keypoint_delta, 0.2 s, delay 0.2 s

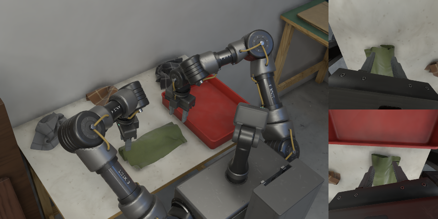R 91 1111 1133, -3 100 4, 79 5 -61, 50. L -104 1111 986, -3 100 4, -37 -4 93, 45. Base. Camera 1212, 2 69 72, 100 -3 0

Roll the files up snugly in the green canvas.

R488516510520503500491498484 L495515516489503489521498496 B500500500
